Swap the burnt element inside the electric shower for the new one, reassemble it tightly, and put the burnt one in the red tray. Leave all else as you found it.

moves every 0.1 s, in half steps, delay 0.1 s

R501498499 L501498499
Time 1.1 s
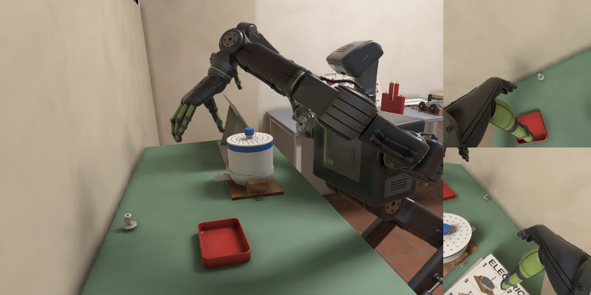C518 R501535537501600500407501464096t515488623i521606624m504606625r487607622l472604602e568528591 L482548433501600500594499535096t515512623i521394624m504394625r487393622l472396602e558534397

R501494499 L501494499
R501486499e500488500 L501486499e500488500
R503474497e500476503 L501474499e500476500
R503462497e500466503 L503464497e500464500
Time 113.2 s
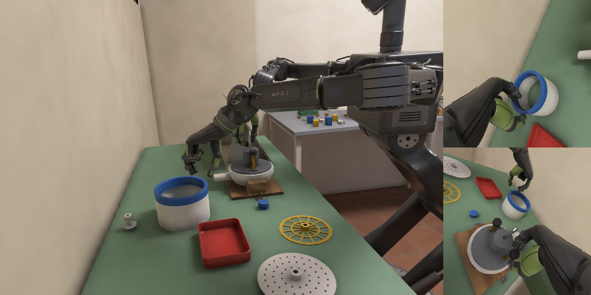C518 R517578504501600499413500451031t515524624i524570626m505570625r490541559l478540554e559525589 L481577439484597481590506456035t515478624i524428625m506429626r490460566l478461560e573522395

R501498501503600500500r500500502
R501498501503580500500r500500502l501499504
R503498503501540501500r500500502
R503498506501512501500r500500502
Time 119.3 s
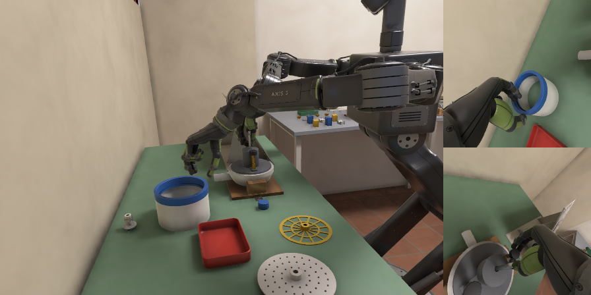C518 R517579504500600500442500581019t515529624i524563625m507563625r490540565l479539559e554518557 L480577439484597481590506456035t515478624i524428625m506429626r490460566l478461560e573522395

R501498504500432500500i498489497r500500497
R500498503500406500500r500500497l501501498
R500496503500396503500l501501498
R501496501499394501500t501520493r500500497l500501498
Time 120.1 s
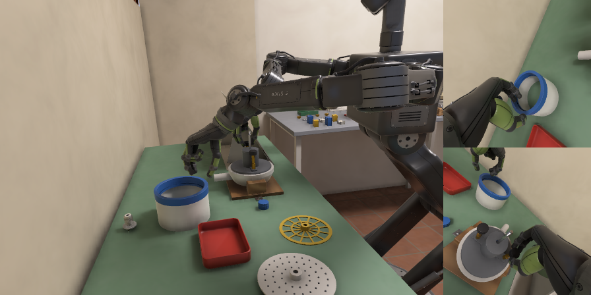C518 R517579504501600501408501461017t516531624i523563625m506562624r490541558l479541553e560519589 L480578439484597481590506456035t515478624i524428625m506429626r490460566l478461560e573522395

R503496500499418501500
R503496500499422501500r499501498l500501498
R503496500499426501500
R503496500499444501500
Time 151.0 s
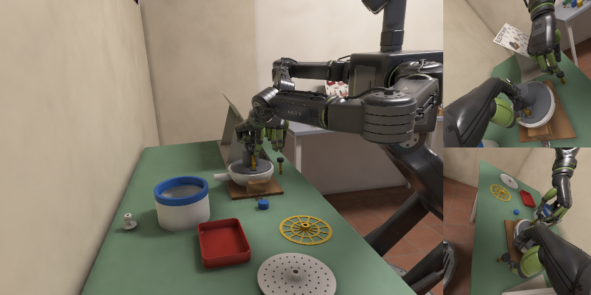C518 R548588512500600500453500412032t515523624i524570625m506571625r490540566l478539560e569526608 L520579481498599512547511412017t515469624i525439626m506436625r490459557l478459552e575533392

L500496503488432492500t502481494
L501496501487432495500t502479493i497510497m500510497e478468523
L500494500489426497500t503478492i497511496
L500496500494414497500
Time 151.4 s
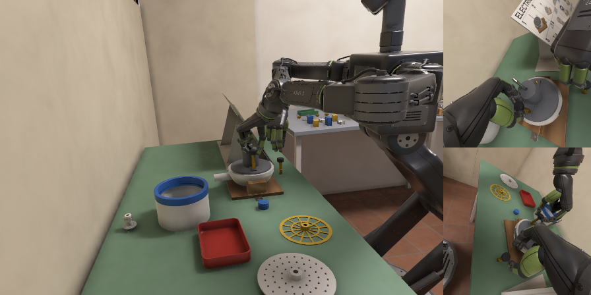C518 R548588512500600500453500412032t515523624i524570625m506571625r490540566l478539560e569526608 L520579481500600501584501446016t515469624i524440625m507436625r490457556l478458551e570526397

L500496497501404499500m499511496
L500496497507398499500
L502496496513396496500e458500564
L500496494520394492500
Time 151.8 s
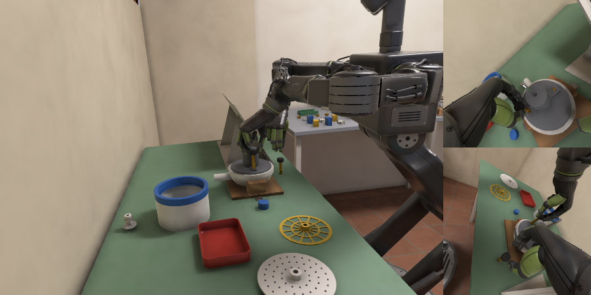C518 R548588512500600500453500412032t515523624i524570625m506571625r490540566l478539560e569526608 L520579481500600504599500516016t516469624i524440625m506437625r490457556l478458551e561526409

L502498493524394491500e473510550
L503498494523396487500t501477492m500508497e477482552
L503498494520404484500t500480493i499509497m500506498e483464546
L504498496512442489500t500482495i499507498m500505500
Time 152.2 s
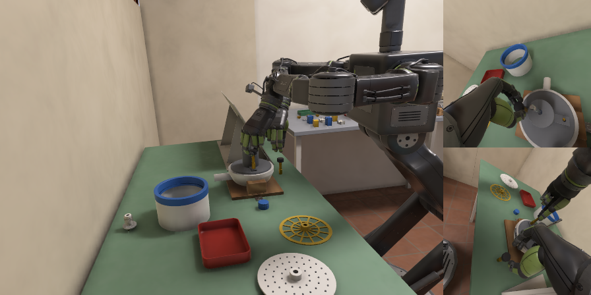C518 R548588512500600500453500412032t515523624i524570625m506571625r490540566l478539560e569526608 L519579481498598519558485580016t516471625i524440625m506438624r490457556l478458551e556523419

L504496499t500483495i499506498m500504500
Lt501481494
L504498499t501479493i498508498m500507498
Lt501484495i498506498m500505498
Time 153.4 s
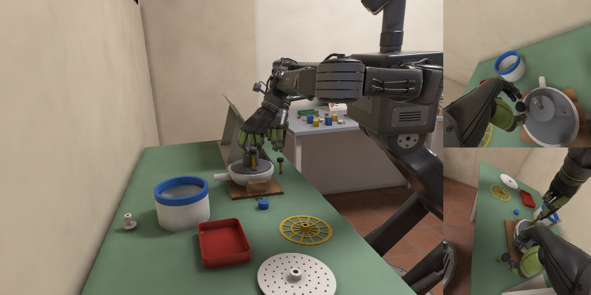C518 R548588512500600500453500412032t515523624i524570625m506571625r490540566l478539560e569526608 L520578481500600508594497535034t515478624i524429625m506428625r490459561l478460555e561520411

L501496504483602505500i500501501m500501501r500500502e534492449
L503498500494602503500r500500502l501501504
L503498497501592501500r500500502
L503498497504584502500r500500502e537502455
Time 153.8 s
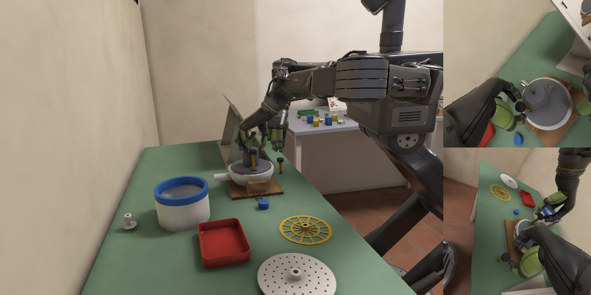C518 R548588512500600500453500412032t515523624i524570625m506571625r490540566l478539560e569526608 L520578481501600500593499462033t515477624i524430626m506429626r490459563l479461559e569520399

L501498499508574503500r500500502
L500498497517564506500
L502502496521558508500
L502500493521556508500r500501501
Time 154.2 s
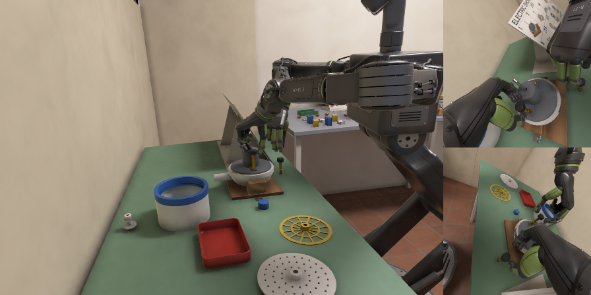C518 R548588512500600500453500412032t515523624i524570625m506571625r490540566l478539560e569526608 L520578481498600510562509422032t515477624i524430626m506429626r490459565l479461560e576523392

Re500498500 L502502493521558511500e512568486
L500502494519562515500e507586493
L503504494519564518500e498592510
L503502497512574522500
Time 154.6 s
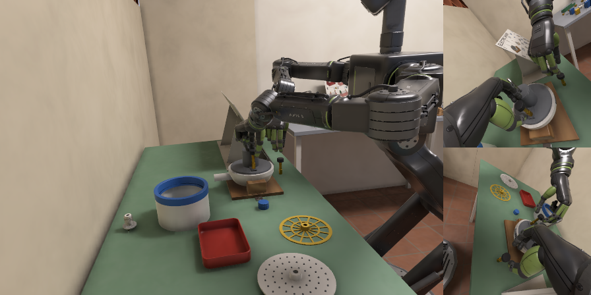C518 R548587511500600500453500412032t515523624i524570625m506571625r490540566l478539560e569526608 L520579480497596526520526406032t515477624i524430626m506429626r490460566l479461560e577540391

L503502500502586526500
L501498504499568520500
L501498504500530508500
L504498502
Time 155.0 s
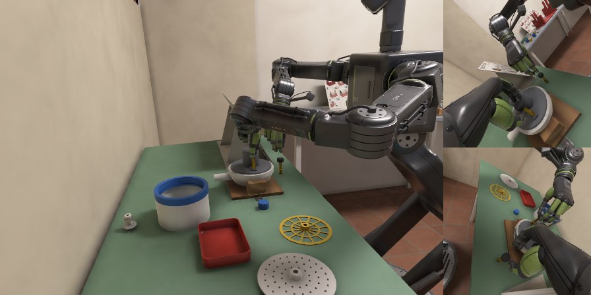C518 R548588512500600500453500412032t515523624i524570625m506571625r490540566l478539560e569526608 L520579480497595530473528408032t515477624i524430626m506429626r490460566l479461560e571545399

hold
hold
hold
L500500503492544512500t500496501i500506500m500506500
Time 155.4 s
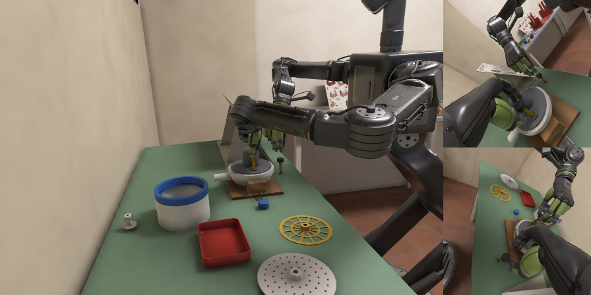C518 R548588511500600500453500412032t515523624i524570625m506571625r490540566l478539560e569526608 L520579480497595530473528408032t515477624i524430626m506429626r490460566l479461560e571545399

L501500504489584524500t500496501
L500496506491584522500t500495500i500506500m500506500e443480577
L501496504489568518500t500494500i500506500m500506500
L503496503491552514500t500494500i500506500m500501500
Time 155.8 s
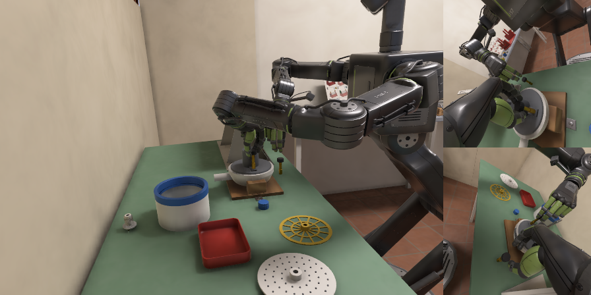C518 R548588512500600500453500412032t515523624i524570625m506571625r490540566l478539560e569526608 L520579480497597525424514437021t515472625i524436626m506436626r490460566l479461560e560542413

L503498500493540510500t500499499i500502499m500502499
L501498499496528507500t500491497i499505498m500504498r500499499l500499499
L501498501498514504500t501485495i498507497m500508496r500500497l500500497
L501498501500488497500t501484496m500508497l501500497
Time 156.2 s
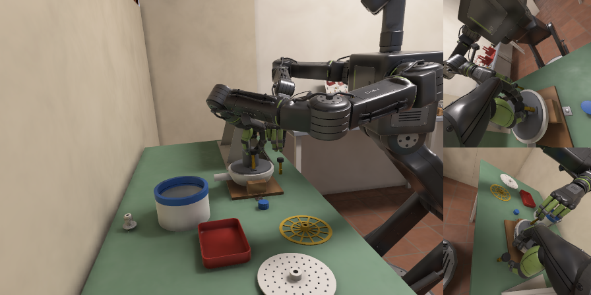C518 R548588512500600500453500412032t515523624i524570625m506571625r490540566l478539560e569526608 L520579480497597522411508454018t516470624i524438625m506437625r490460565l479461558e557540419

L503498500500462492500t500485496i499508498m500508497r500500497l501500497
L503498500502432485500r500500497l501499497e529510446
L503498500504410480500r500500497
L503498500505398476500r500500497l500500498
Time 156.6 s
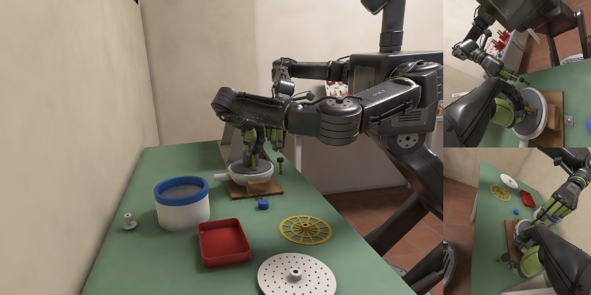C518 R548588511500600500453500412032t515523624i524570625m506571625r490540566l478539560e569526608 L520579480497598521443516420017t514470624i524439626m506436626r490460561l479460555e563542408

L503498500505396476500t502484495i498509497m500510496r500500497l500500498e558498421
L501498501502404479500t503482494m500511495l500500498
L500496503499410482500t504480493i498511496m499513495r500499498l500499498
L500496503493418484500e528458466
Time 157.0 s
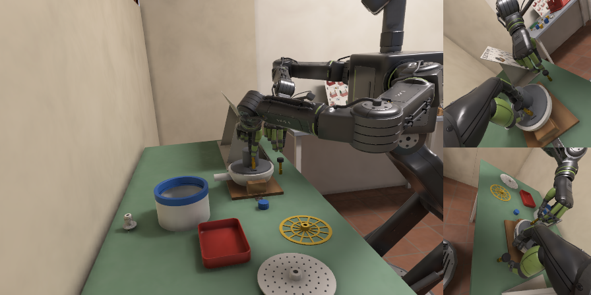C518 R548588511500600500453500412032t515523624i524570625m506571625r490540566l478539560e569526608 L520579480498598519514519403017t514469624i524438626m506436626r491460558l479460552e574540394

L500496503489426485500t503487496i498508497m499510496r499499498
L501496504486432488500t503486496r499499499l500499499
L501496504485434490500i498509497
L501496504486432491500t502484495i498509497r500498499l500499499e482464516
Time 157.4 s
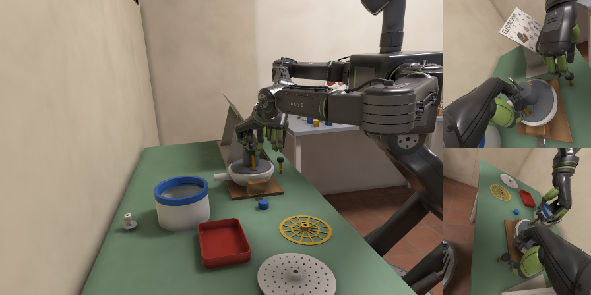C518 R548588512500600500453500412032t515523624i524570625m506571625r490540566l478539560e569526608 L520579481499600508562507422017t516470624i524438626m506437625r490459557l478459551e575531393

L503494503487430495500t502483495i498510497
L501494501489426497500t502479493i498510496m500510496
L501496501494416497500
L503496500501404499500i497511496e459486552
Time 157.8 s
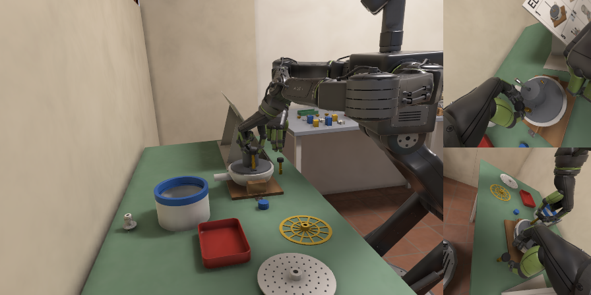C518 R548588512500600500453500412032t515523624i524570625m506571625r490540566l478539560e569526608 L520579481500600500595500468016t516470624i525439625m506437625r490457556l478458551e568526399

L501496499507398499500
L500496497513394496500
L502496496520394492500t501486496i499508498m500507498e465508557
L502496496524394491500
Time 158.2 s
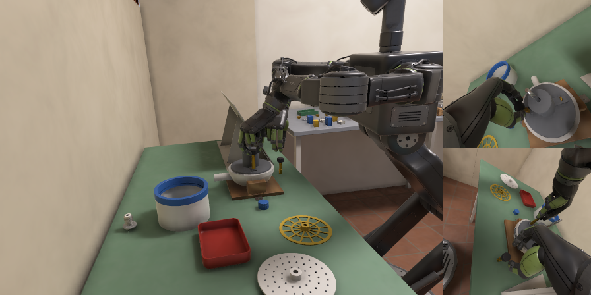C518 R548588512500600500453500412032t515523624i524570625m506571625r490540566l478539560e569526608 L519579481500600510590496544017t516470624i524439625m506438624r490457556l478458551e560526412

L502498496523396487500t501484495e477486549
L503498497520404484500e483466543
L503498497512442489500t502480493i498508497m500507498
L503498500
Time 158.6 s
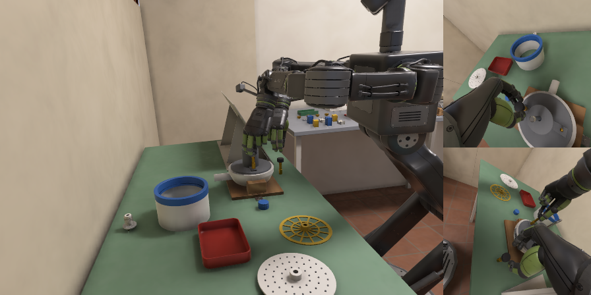C518 R548588512500600500453500412032t515523624i524570625m506571625r490540566l478539560e569526608 L519579480497598522545482588017t515471625i524440625m506438624r490457556l478458551e556523420

hold
Lt503479493m500508498
Lt502484495i499506498m500506499
L503498500501504501500t501495499i500502500m500502500
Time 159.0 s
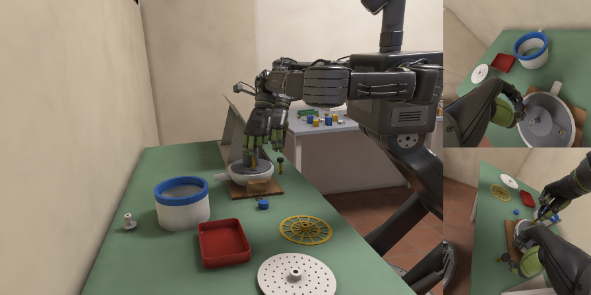C518 R548588512500600500453500412032t515523624i524570625m506571625r490540566l478539560e569526608 L519579480498598522544482588017t515471625i524440625m506438624r490457556l478458551e556523420

L503498500503510503500t500501500i500499500m500499500
L503496500503526506500t500503500i500497500m500497500e511492476
L503496500501546510500t499505500i500493500m500494500
L503494500490568512500t499506499i500491499m500492500r500502503l500501501
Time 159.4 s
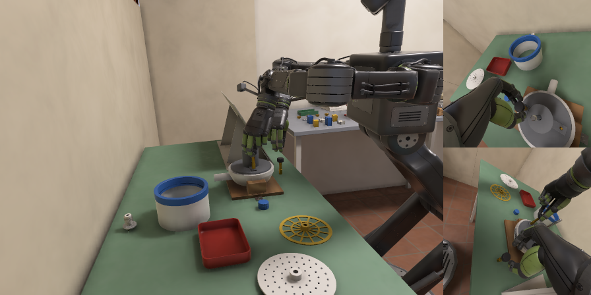C518 R548588512500600500453500412032t515523624i524570625m506571625r490540566l478539560e569526608 L519579481498597523562483577024t515474625i524436625m506435625r490457556l478458551e558522416

L503492503477582513500t500503500i499493500m500493501r500502506l500502505
L503492506473588512500i499497500m500498501r500501505l500502504e517482474
L503494506471592507500r500500503l501501506e519482471
L503496503480590505500t500499500r500500502
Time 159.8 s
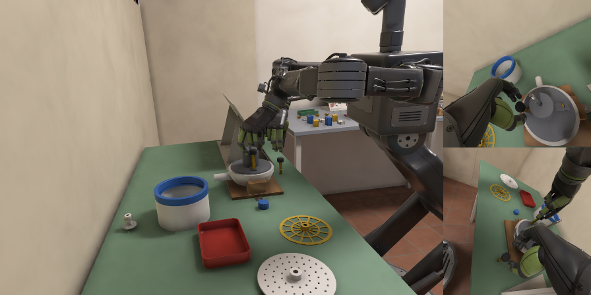C518 R548588512500600500453500412032t515523624i524570625m506571625r490540566l478539560e569526608 L520578481500600505597499524033t515477625i524430625m506429625r490459561l478461555e562519410

L503496500489582502500r500500502l501500504
L503498497496550501500r500500502l500500502
Lr500500502
Lr500500502
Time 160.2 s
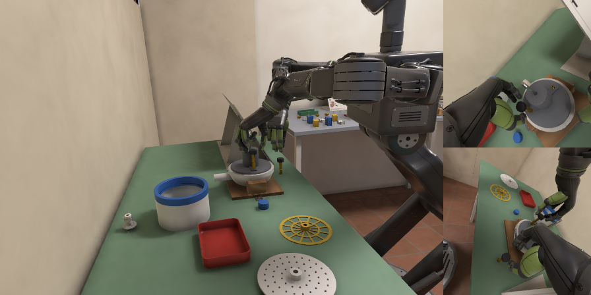C518 R548588511500600500453500412032t515523624i524570625m506571625r490540566l478539560e569526608 L520578480500600500599500485032t515477625i524430625m506430625r490459564l478461559e566520403

hold
L501498501500508500500t500494500i500504500m501505500r500501502
L503500500500546500500e519500477
L503502500500580500500t500494500i500504500m500505500e531488466
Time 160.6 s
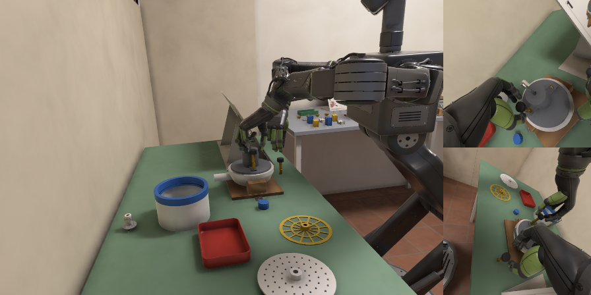C518 R548588512500600500453500412032t515523624i524570625m506571625r490540566l478539560e569526608 L520578481500600500596500470025t515473625i524433625m507433626r490460566l478461559e568520401

L501500499500582500500t500495500i500505500m500506500
L501498499501568501500t500498500e516498482
L500500500501552501500t500500499i500505500m500500499
L501500501500540500500t500494498i500502499m500503498
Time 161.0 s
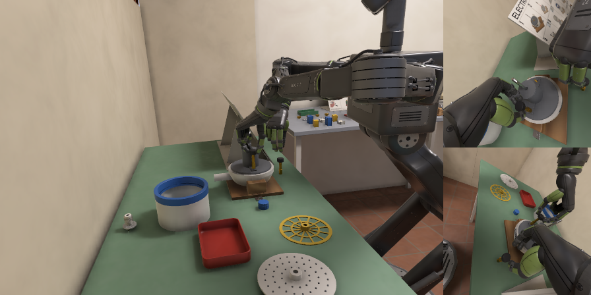C518 R548588511500600500453500412032t515523624i524570625m506571625r490540566l478539560e569526608 L520578481500600500568500427020t516472625i524436626m506437626r490460566l478461559e572519396

L503500500500530500500t501485496i499505498m500506497r500500498l501500499
L503498500500516500500t501482495i499505498m500508497r500500497l501500497
L503498500500490500500i499506498
L501498501500464500500r500500497
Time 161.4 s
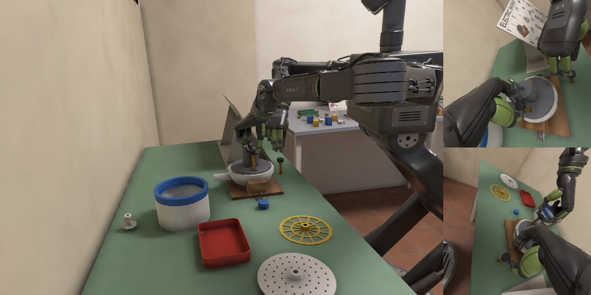C518 R548588511500600500453500412032t515523624i524570625m506571625r490540566l478539560e569526608 L520579480500600500561500420018t516469624i524437625m507437625r490460564l479461557e572520396

L501498501500444500500r500500497l500500498
L504500502500434500500l500500498
L501498501500426500500m499509497r500500497l500499498e481482526
L501498501500412500500t501482494i499508498m499510497r500500497l501499498
